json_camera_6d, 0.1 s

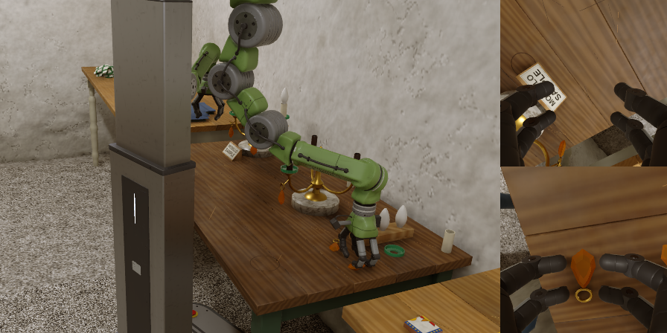R 289 260 1371, -6 94 35, -29 -35 89, 30, tips 18 -23 130, 18 23 130, -18 23 130, -18 -23 130. L -176 -215 2108, -5 94 34, -98 -12 17, 63, tips 19 40 147, 18 -39 146, -18 -40 147, -18 40 146. Base. Camera 722, 5 -94 -34
{"right": {"position": [0.289, 0.260, 1.371], "rotation": [-0.956, 0.050, -0.288, -0.287, -0.347, 0.893], "gripper": 0.030, "thumb": [0.018, -0.023, 0.130], "index": [0.018, 0.023, 0.130], "middle": [-0.018, 0.023, 0.130], "ring": [-0.018, -0.023, 0.130]}, "left": {"position": [-0.176, -0.215, 2.108], "rotation": [-0.204, 0.324, -0.924, -0.977, -0.118, 0.175], "gripper": 0.063, "thumb": [0.019, 0.040, 0.147], "index": [0.018, -0.039, 0.146], "middle": [-0.018, -0.040, 0.147], "ring": [-0.018, 0.040, 0.146]}, "base": [0.000, 0.000, 0.000]}

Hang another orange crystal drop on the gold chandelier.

{"right": {"position": [0.289, 0.261, 1.372], "rotation": [-0.956, 0.051, -0.288, -0.288, -0.345, 0.894], "gripper": 0.030, "thumb": [0.018, -0.022, 0.129], "index": [0.018, 0.023, 0.130], "middle": [-0.018, 0.023, 0.130], "ring": [-0.018, -0.023, 0.131]}, "left": {"position": [-0.176, -0.215, 2.107], "rotation": [-0.204, 0.324, -0.924, -0.977, -0.118, 0.175], "gripper": 0.064, "thumb": [0.019, 0.039, 0.146], "index": [0.018, -0.040, 0.146], "middle": [-0.018, -0.040, 0.147], "ring": [-0.018, 0.039, 0.147]}, "base": [0.000, 0.000, 0.000]}
